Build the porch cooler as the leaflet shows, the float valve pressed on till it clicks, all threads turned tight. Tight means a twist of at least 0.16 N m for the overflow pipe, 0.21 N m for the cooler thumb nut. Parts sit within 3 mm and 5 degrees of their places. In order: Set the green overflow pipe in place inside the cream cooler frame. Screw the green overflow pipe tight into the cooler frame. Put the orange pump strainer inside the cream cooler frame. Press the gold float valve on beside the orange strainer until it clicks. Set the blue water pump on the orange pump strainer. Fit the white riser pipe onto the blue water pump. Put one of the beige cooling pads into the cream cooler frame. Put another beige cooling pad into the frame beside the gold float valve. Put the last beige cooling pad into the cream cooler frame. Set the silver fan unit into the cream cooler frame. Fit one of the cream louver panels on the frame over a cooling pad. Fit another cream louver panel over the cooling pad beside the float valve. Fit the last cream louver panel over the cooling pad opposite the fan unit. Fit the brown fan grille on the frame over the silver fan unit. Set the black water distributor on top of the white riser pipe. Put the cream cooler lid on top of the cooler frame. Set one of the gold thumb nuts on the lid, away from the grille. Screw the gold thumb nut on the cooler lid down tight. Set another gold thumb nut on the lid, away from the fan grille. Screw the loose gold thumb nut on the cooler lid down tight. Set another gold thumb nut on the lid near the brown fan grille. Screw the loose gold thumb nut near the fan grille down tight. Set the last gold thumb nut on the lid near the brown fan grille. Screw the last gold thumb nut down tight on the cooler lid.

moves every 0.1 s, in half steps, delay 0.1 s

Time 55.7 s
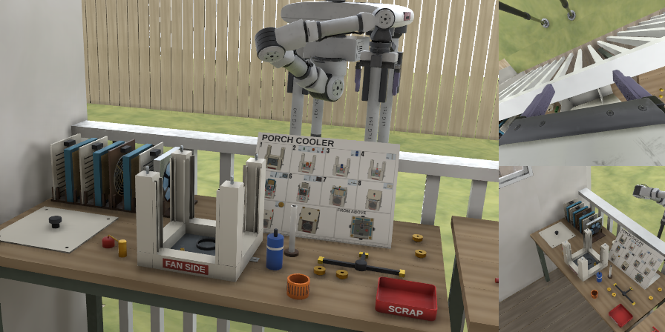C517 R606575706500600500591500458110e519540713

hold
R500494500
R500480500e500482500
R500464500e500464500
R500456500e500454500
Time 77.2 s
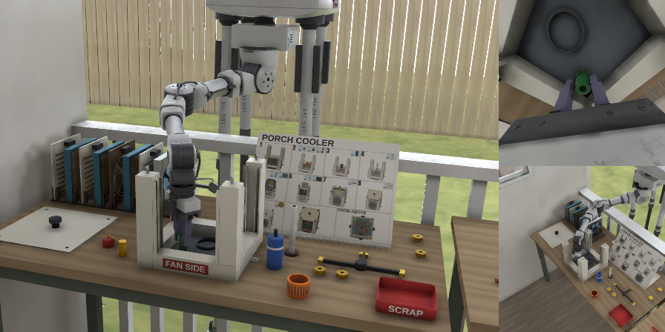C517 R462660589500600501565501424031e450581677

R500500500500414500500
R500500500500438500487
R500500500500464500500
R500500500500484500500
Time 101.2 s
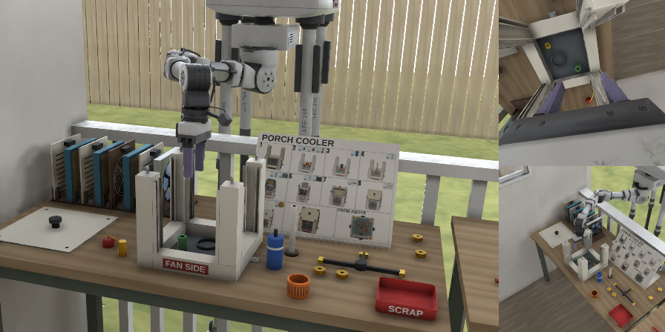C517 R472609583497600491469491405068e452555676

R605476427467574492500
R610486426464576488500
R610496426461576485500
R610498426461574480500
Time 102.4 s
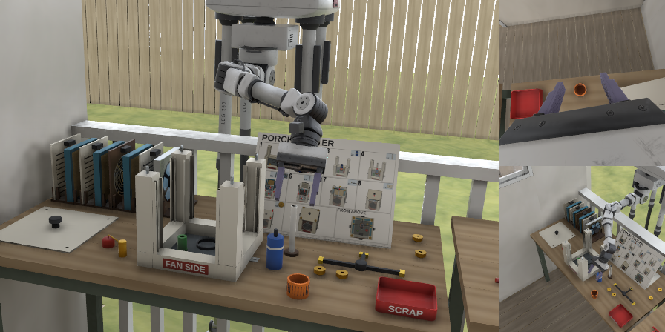C517 R530613545483578440402492518068e492562655

R508628493494506495500
R501622498
R500604500
R502582501
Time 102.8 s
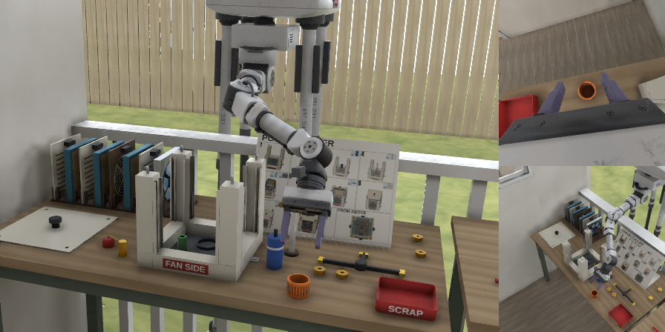C517 R534637542481575436404500528068e497576654

R500550500
R499526502
R499510502
R498506499
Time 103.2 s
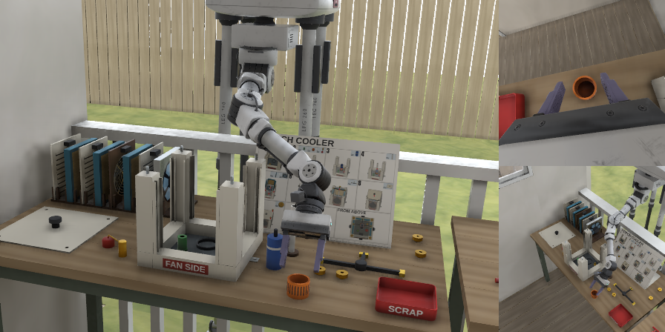C517 R534653542481574436404499527068e500583654

hold
hold
hold
hold
R501500503e504484495
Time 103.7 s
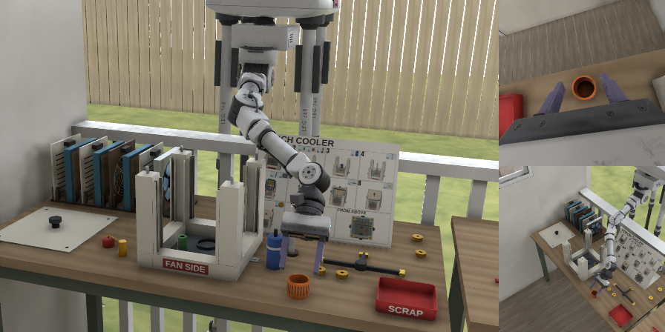C517 R534653542481574436404499527068e501584655

R501502503e512468492
Re517464492
R498500499502500501500e514476498
Re512484499
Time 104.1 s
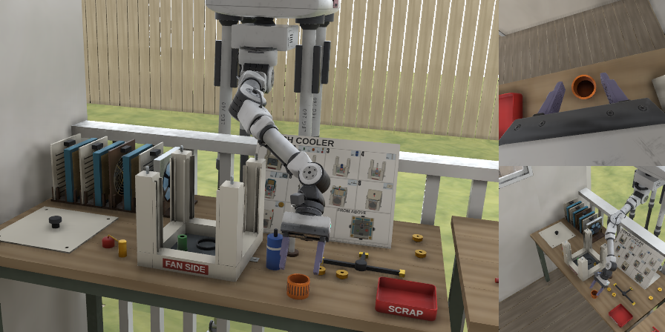C517 R534653542481574436404499527068e502579654

hold
hold
R500478500
R500450500
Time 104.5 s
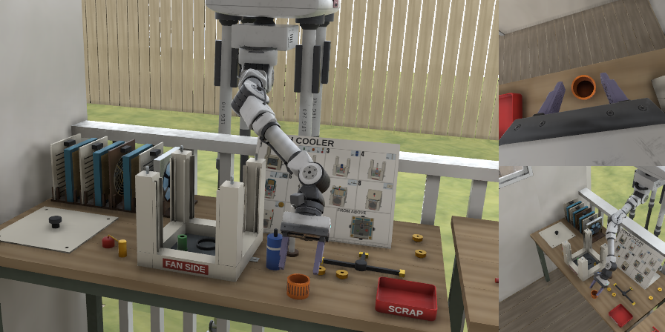C517 R534653542481575436404499527068e504577654

R500416500
R500398500
R499394497
R500406496
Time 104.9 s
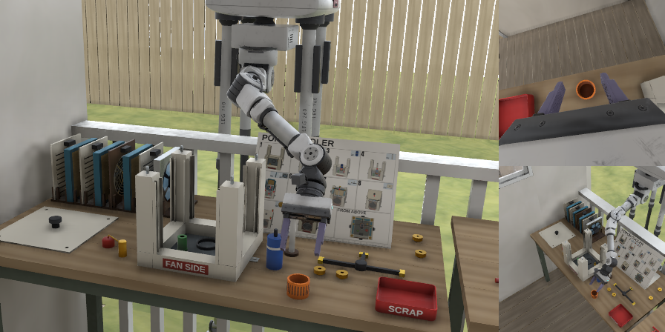C517 R534639542481575436404499527068e500568654

R500428496
R501452498
R500482500
R500506500
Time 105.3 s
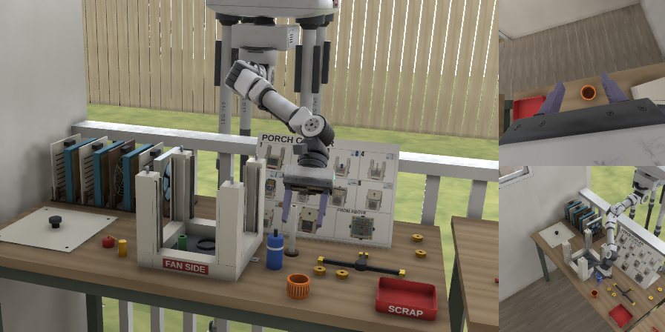C517 R534623541481575436404499527068e499560654

R501516498
R501514498
R500510500
R500506500
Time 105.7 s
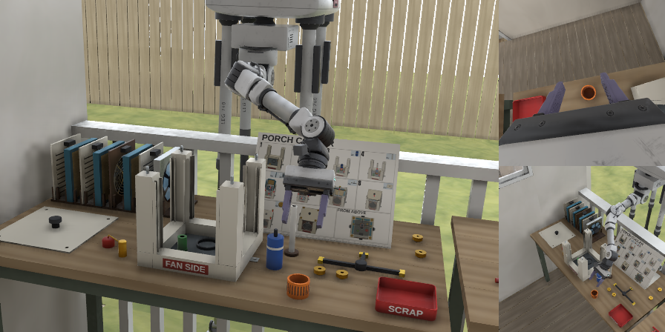C517 R534625541481575436404499527068e499561654

R500504500
hold
hold
hold
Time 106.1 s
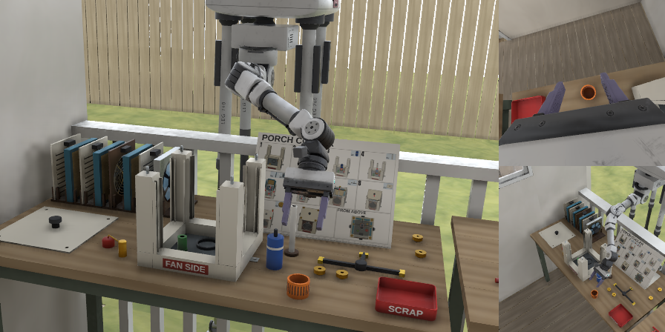C517 R534626541481575436404499527068e499561654

Re504492500
Re511482500
R500500500e514476502
Re511484500
hold
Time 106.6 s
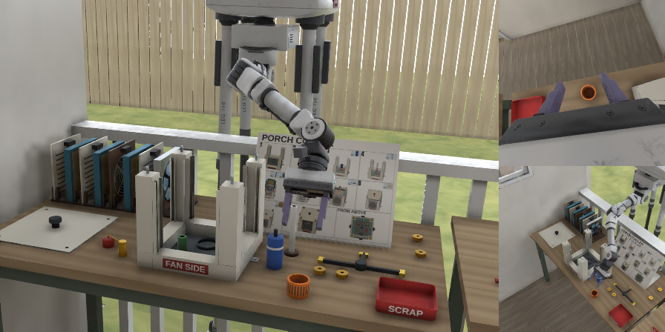C517 R534625541481575436404499527068e501558654

hold
hold
R500524500
R500552500
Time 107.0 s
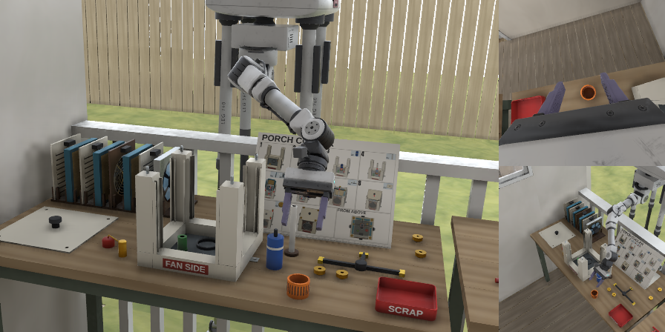C517 R534626541481575436404499527068e501558654

R500586500
R500600500e510570493
R499596502
R500576500
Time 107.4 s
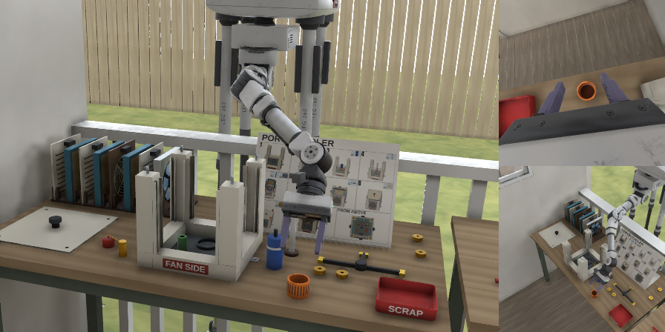C517 R534640541481575436404499527068e503567653

R500546500
R502528501
R500514500
R500508500
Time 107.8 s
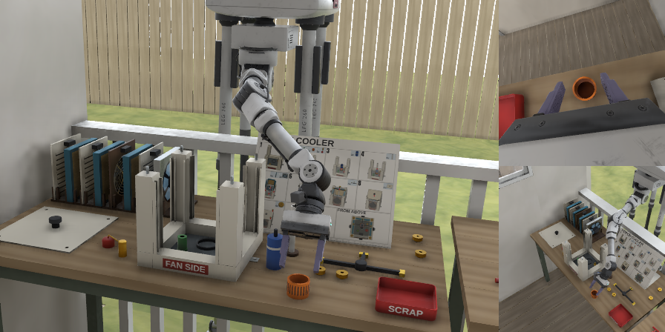C517 R534652541481575436404499527068e505575653

hold
hold
hold
R500518500
R500538500
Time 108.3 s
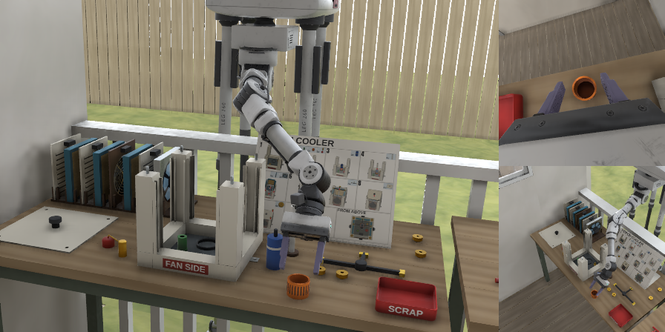C517 R534653541481575436404499527068e506576653

R500552500
R500546500
R502532501498500499500
R500518500498502499480
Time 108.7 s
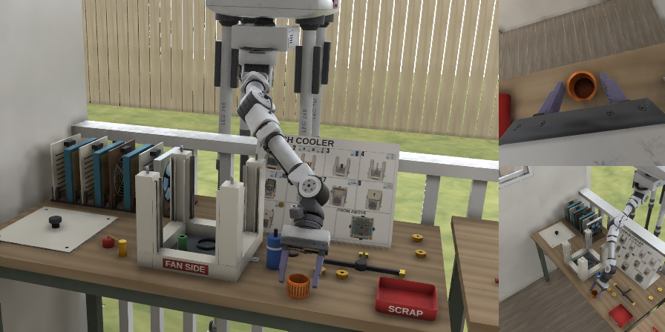C517 R534662541481575436404499527068e508582654

R500508500
R500504500
hold
hold
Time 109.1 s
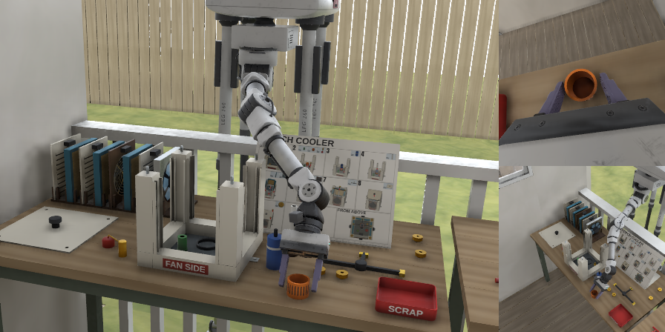C517 R534664541481574436404499528058e509584654

hold
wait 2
R500474500
R500444500
R498406499
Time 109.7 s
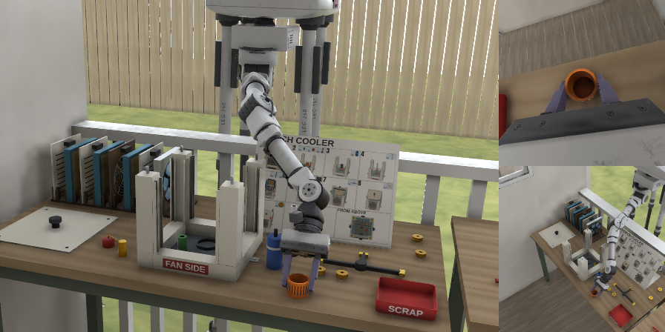C517 R534663541481574436404499528051e509583654

R500386500
R500370500
R497370501
R490370509
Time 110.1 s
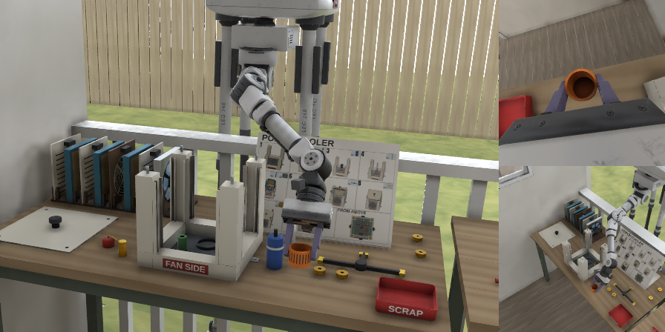C517 R534644541481574436404500528051e502568653

R483374519
R467384535
R450398552
R432420568e400428547
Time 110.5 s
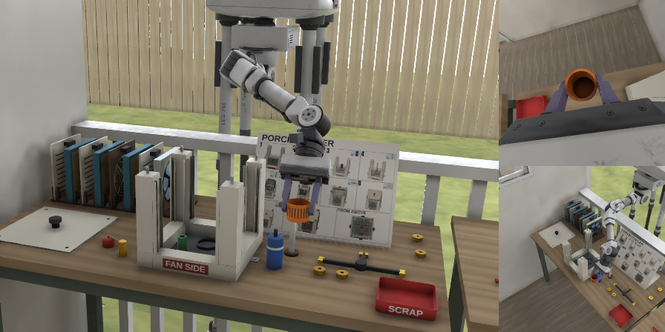C517 R531615545481574436404500528051e493551657

R420444580e379462555
R412468590e367494561
R410484593e366516569
R410492593500500500500e381510576
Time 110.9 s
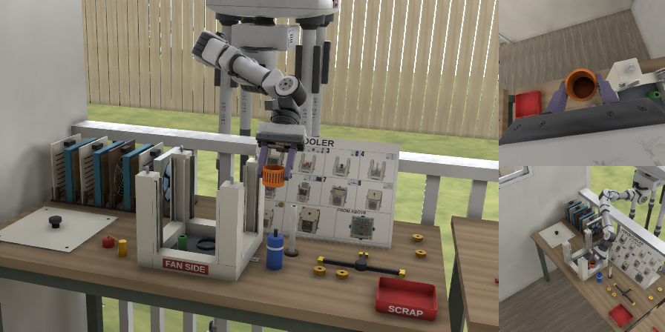C517 R518603558481574436404500528051e470542668

R409500595e392512581
R407508594e396518590
R410518593
R414538589
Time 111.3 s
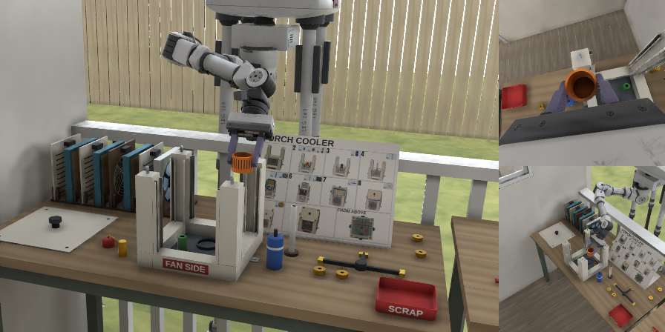C517 R497602580481574435404500528051e447544684

R422560581
R436588565
R452608549
R473622532e475570517
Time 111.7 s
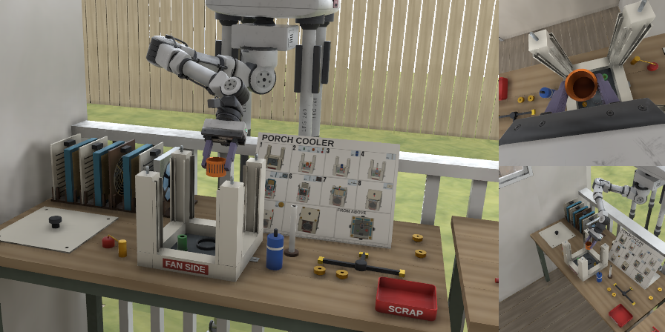C517 R482610595481574436404500528051e434549701

R486628518e487576499
R495628506e497582488
R499622502e499582487
R502602501
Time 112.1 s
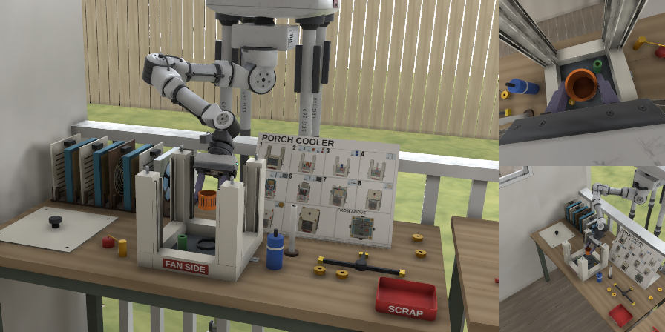C517 R477638600481574436404499528051e430564702

R502580501e507556490
R500550500e505534494
R500524500e500514500
R498508499e500504500
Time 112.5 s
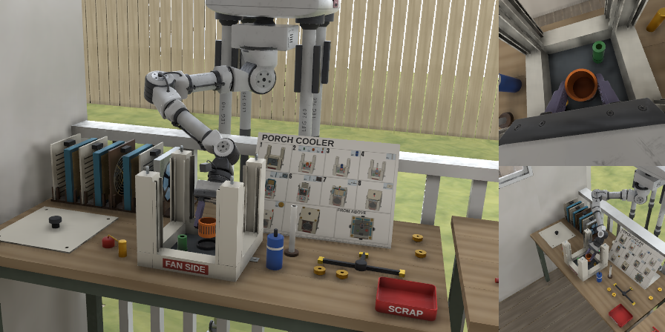C517 R477655601481574436404499528051e431577700

R500506500e500504500
R500504500e500502500
hold
hold
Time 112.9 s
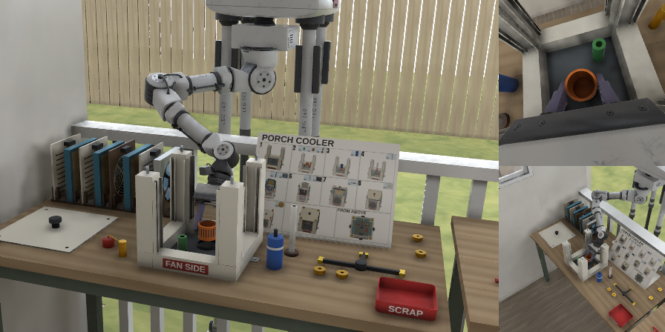C517 R477657601481574436404499528051e431577700

hold
R500510500
R500518500
R502520501
R500514500
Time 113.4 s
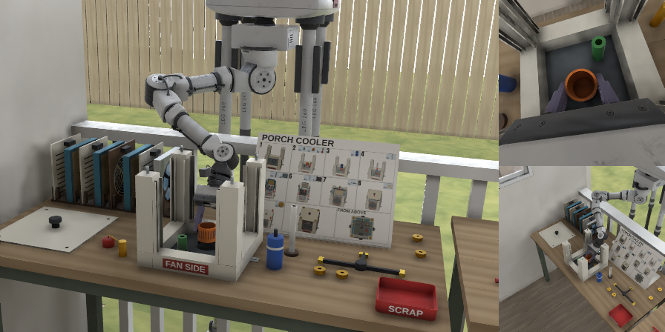C517 R477659601481574436404499528051e431579700

R500512500
R500512500
R500512500
R500512500
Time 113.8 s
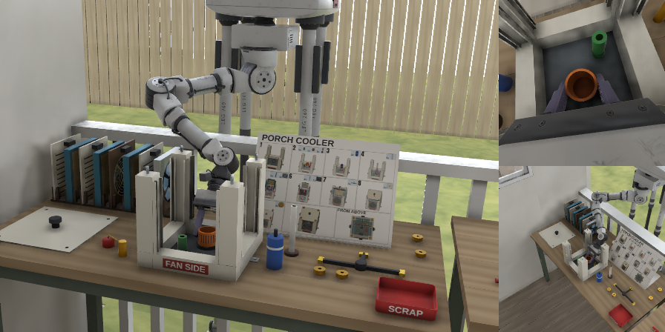C517 R477662601481574436404499528051e432581700

hold
hold
R500500500500500500510
R500500500501500498508
hold
